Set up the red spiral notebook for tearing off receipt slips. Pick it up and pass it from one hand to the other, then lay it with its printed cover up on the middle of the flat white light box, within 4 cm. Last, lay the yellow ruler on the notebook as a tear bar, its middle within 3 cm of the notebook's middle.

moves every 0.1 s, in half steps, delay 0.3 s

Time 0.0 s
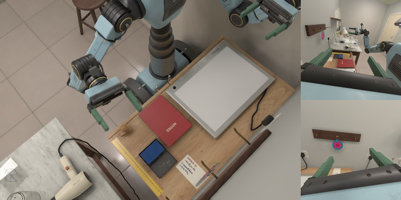C568 R466666301560507420426466442110e403728366 L573670380416507446446505584110e589725443

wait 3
R500502500e504500508 L500502500e496498505
Re504500514 Le494494508
Re505498517 Le494492508
Re505498519 Le492492509
R500502500e507496523 Le491490511
Re508494525 Le490488512
Re509492528 Le490486512
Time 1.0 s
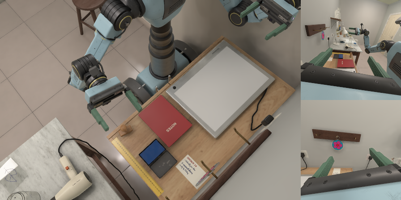C568 R467666301560507420426466442110e404727369 L573670380416507446446505584110e588724444

Re508490532 L501502498e489484514
Re509488533 Le487482516
R500502500e509486536 Le487482516
Re509484536 Le487482516
Re509484536 Le487480516
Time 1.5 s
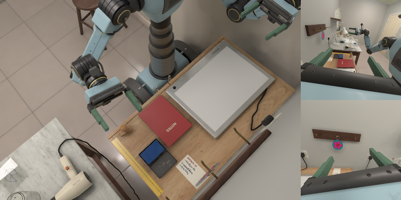C568 R467666301560506420426467442110e407725378 L573670380416507446446505584110e585720448

Re509482536 Le487480516
R499502502e508478535 Le487478516
Re508478535 Le489478514
Re508476532 L501500498e489478514
Re506474531 Le489476514
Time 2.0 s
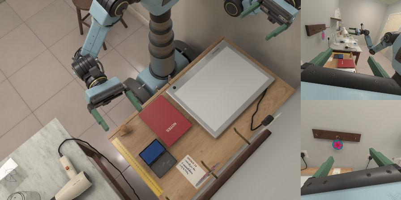C568 R467666301560506420426467442110e409720388 L573670380416507446447505584110e582714452

Re506472531 Le487476513
Re506472531 Le487476513
R500500500e505476525 Le491480511
Re503480518 Le494484508
Re503484513 L500498500e495488506
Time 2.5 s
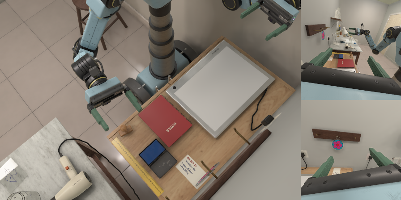C568 R467666301560506420426467442110e411713397 L573670380416507446447505584110e578708455

R500498500 Le496490505
hold
hold
hold
hold
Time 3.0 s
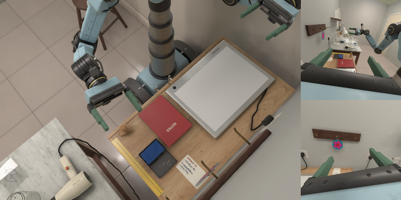C568 R467666301560506420426467442110e412709400 L573670380416507446447505584110e577704457

R505510507506496499460 L497502500502498501460
R513526513514490496460 L496506502503498503460
R522550523526482493460 L492512504506496505460
R533570532538476492460 L487516503508494506460
R538584539545472492465 L483522505512492507471
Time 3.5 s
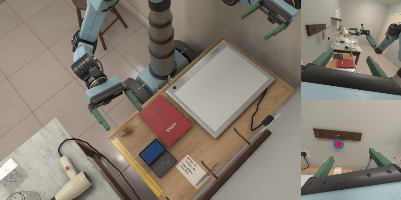C568 R468669302563509423428471438093e411709401 L572671380416507446446503584087e577705458

R541590541546472494500 L479530506515490510500
R541594541548474498500 L475534508516490513500
R541594541550476502500 L474538510516488515500
R540594540549478506500 L472540509517488517500
R540594540548480511500 L472540509519488518500
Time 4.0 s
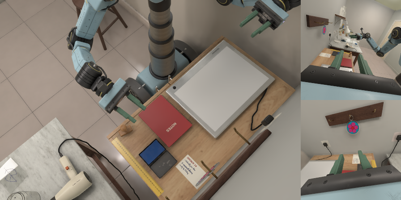C568 R478692313580532449445505417044e406706403 L567678382420507440440489579044e570711464

R539594537546484514500 L472538509517488517500
R538594533545488518500 L473540511517488517500
R537594527542490521500 L473540511517488517500e445514533
R538594526540492524500 L472540509516488518500
R537596525535496526500 L472540509516488518500
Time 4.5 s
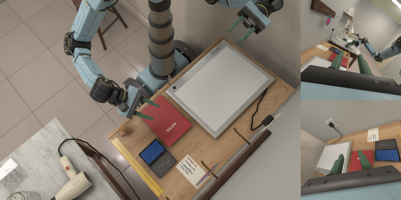C568 R488716322582554480456536417044e405704397 L560687384426506433435468569044e560716471

R536594522533498526500e543514460 L472540509515488517500
R533590519527500527500e548516467 L475534508513488516500
R527586517521500525500e546514475 L478530508513490516500
R514572514512500517500e532512490 L482526506510492513500
R504556508e519510502 L488520506505494509500
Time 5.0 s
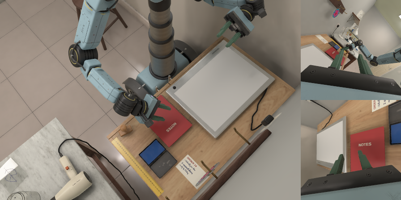C568 R499742329567574506450552431044e413705384 L553698387434505425434448554044e545720480

R499542504 L491514505505496507500
R499530502 L493508502505498504500
R495530506503500503500 L498506499
hold
L501500496500500500500
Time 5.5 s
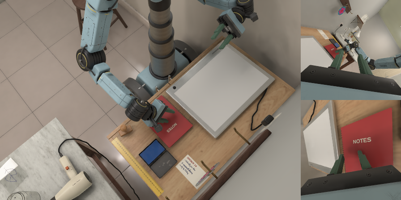C568 R502756331560579511445551434042e420708381 L549704389438504421437437546044e536720486

hold
hold
R495530506
L499502494
L499502492
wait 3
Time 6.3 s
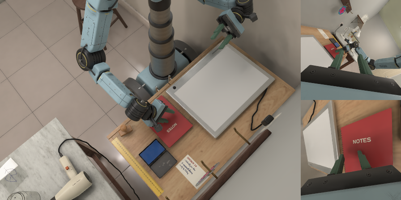C568 R502756331560579511445551434042e420708381 L548704389438504421437437546044e535720486

R491522511 L498504499503498503500
R485514519 L497508503503496505500
R468512536 L495514509505494509500
R457512550 L492520517510492513500
R454512553 L491526521512490517500
R454512550502500501500e460492550 L491532524512488520500
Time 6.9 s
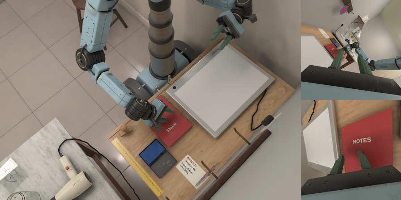C568 R500756333559580511444551434043e417707384 L548706389440504420438435543044e533720488

R459512547 L490534525512488523500
R464508541 L489532527512488523500
R476490527507502498500 L490534525512486523500
R480470512509506492500 L490534525512486523500
R458462507512514482500 L490534528511488524500
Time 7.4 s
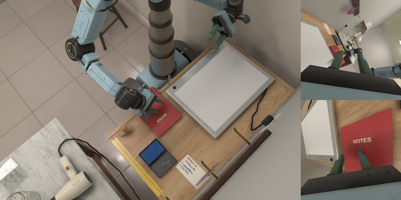C568 R489756345559580511444550434043e406704395 L546713395448503415448420529044e521718496

R429470512517520473500 L489534530510488523500e466482532
R413484515521522468500e472482573 L487534528510488523500e476484540
R406494514521522468500e484488567 L489534527510488526500e475484534
R406498514521520468500e492492555 L491534526508488525500e471482526
R409500514522520466500 L490534528508486525500e476482530
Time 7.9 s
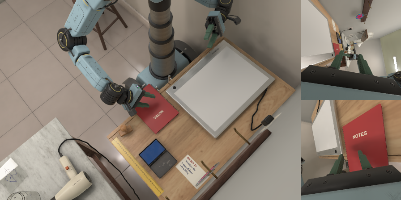C568 R476750349572568512446566447044e398699408 L543722403459502409465408514044e511713505

R423508512523520465500 L490534528508488525500e484482536
R441518509523518462500 L490532528507488523500e484484526
R465528502523516462500 L492528522505490522500
R483538499525514463500 L493524518503492518500
R494544498525512463500 L494516513503494513500
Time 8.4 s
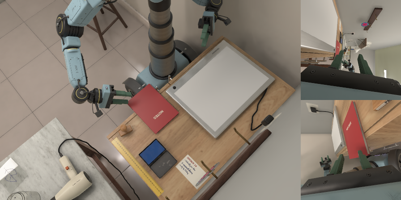C568 R452750352592539508464590473044e399700417 L540732411469501405487401503044e505708513

R500542497522510466500 L497512510502496507500e500494513
R500532497516508477500 L500506503500498503500e507498511
R500520500509504486500 Le503500505
R500510500505502494500
R500504500
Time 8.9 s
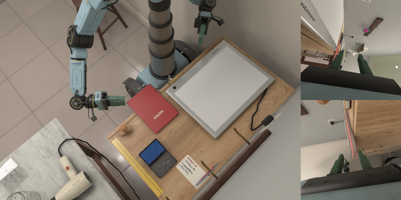C568 R449760352600507501493600495044e408707406 L538736415475500403499400500044e503706515

hold
hold
hold
hold
L500500503
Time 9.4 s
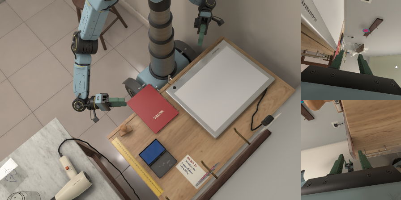C568 R449762352600500499500600500044e412709402 L538737415476500403500400500044e503706515

L499500504
hold
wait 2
R513500500
R526500500
R543500501
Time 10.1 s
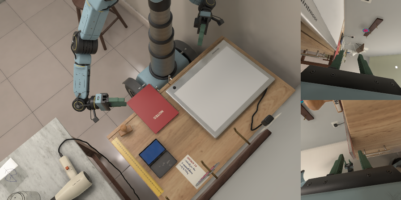C568 R449762352600500499500600500044e412709402 L538737415476500403500400500044e503706516

R556500501
R548500501
R533502501
R516502500
hold
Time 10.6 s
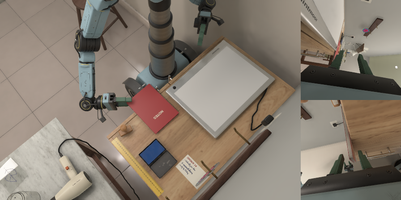C568 R459762352600500499500600500044e414710406 L538737415476500403500400500044e503706516

hold
R500500500500500500460
R500500500500500500460
R500500500500500500460
R500500500500500500470
hold
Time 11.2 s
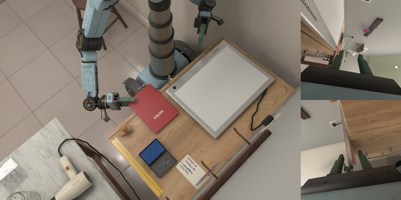C568 R462762352600500499500600500030e415711407 L538737415476500403500400500044e503706516

hold
hold
R500498500e491494498
Re479488494
Re473486489
Re473484486
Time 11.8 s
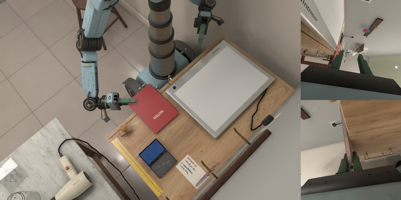C568 R462762352600500499500600500013e414711407 L538737415476500403500400500044e503706516

R500492500
R503482503
R508464506498502499500
R512444510
R520434514500504497500e465474549
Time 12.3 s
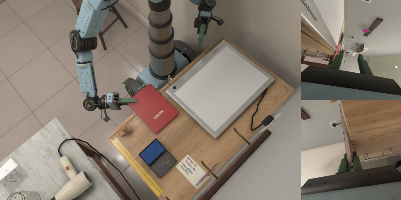C568 R462762352600501499499600500013e409708405 L538737415476500403499400500044e503706516

R529434518500506497500
R541442528498508496500
R551450536498510496500
R558462542500512497500
R566474546500514497500
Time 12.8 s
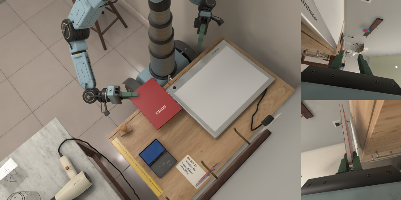C568 R468747356600502495498600500013e401701420 L538737415476500403500400500044e503706516

R571482549498514496500
R572484551497514497500
R572486551498514499500 L497500495
R571486549500514497500 L489500486
R566488548498514496500 L476500470e498500493
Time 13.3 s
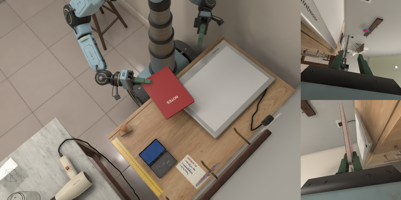C568 R486739368598501481499600500013e406699439 L538737415476500403500400500044e503706516

R563488546497512497500 L462500454e502504494
R551490536498510499500 L462500454e507506495
R532492524 L474498466e513506500
R517494514500502497500 L485498483e512504504
L494500495e506502505
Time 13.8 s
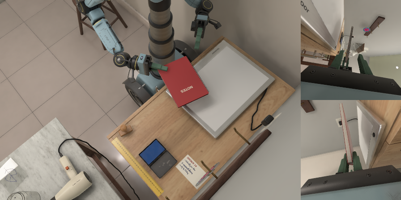C568 R502736380595501469499600500013e415698452 L533737409476500403500400500044e503707514

hold
R500498500497500497500
hold
hold
L498500499500500500496
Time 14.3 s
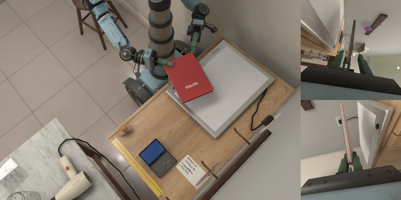C568 R507735384594501466499600501013e418697456 L529737404476500403499400500044e505708515

L497500487
L494500472
L491500454
L488502444
L489500450
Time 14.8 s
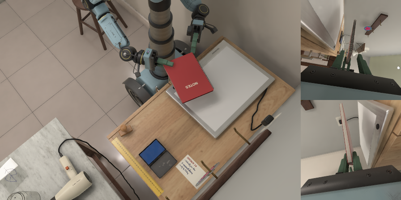C568 R507735384594501466499600500013e419697456 L529737402476500403499400500040e505708512

L492500465500500500460e511510480
R500498500 L495500483
hold
hold
hold
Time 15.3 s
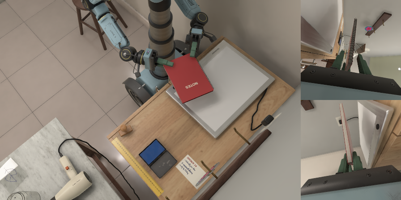C568 R507735383594501466499600500013e419697456 L526737390476500403500400500030e507711505

hold
R500500500500500500515
L500500500
hold
hold
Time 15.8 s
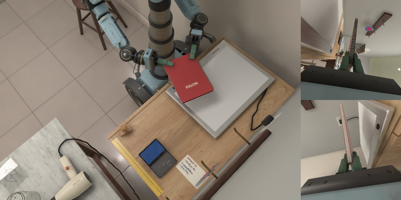C568 R507735383594500466500600500015e419697456 L526737390476500403500400500013e507711505

R497502500500500500522
R487502503 L503498503
R472500506 L505498507499498502500
R447500508 L510498513499496502500
R425498506499500502494 L515500517497496500500
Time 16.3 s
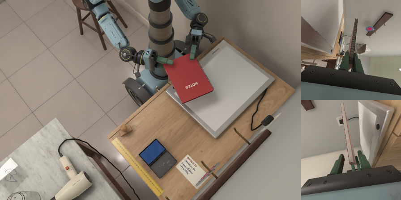C568 R506735383594500466500600500050e418697456 L526737390476501403499400499013e507711505

R423496481491498511500 L522502523497494500500
R433492449484498520500 L527502530497490500500
R453490421480496525500e456506449 L529504534497490500500
R470490406476494530500 L533506539499488502500
R479488398473492530500 L534508540499488502500
